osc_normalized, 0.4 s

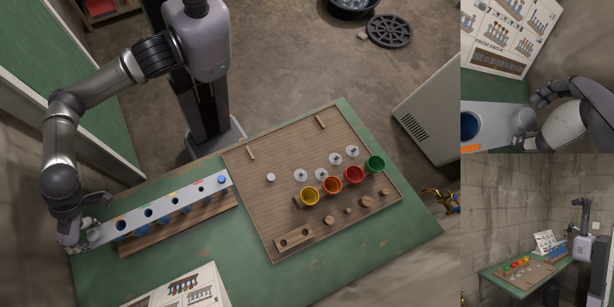R 409 -523 228, 3 1 -100, 68 -73 1, 45, tips 12 10 104, 20 68 105, 5 68 105, -8 34 55. Base. Camera 616 -201 869, -33 15 -93, 49 87 -3

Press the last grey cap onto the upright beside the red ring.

[0.057, 0.458, 0.093, -0.003, 0.008, 0.125, -0.09, -0.001, 0.007, 0.000, 0.000, 0.000, 0.000, 0.000, 0.000, 0.000, 0.000, 0.000, 0.000, 0.000, 0.000, 0.000]
